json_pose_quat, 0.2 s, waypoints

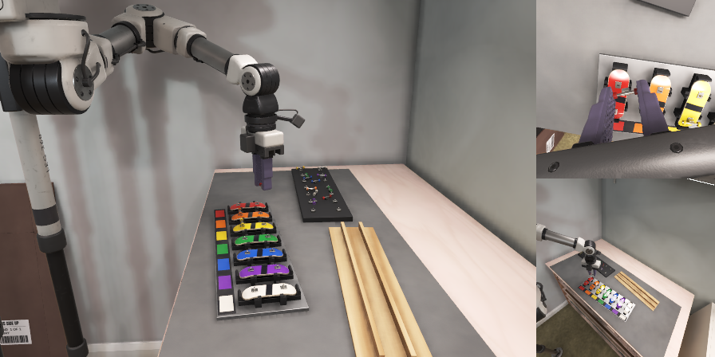R 608 91 86, 1 0 -100, 36 -93 0, 24. Base. Camera 500 -749 375, 13 94 -31, 99 -15 -2
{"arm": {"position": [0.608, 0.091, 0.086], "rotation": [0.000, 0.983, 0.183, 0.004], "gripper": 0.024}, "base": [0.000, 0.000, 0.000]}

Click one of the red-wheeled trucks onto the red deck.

{"arm": {"position": [0.564, 0.097, 0.076], "rotation": [-0.001, 0.998, 0.057, 0.000], "gripper": 0.000}}
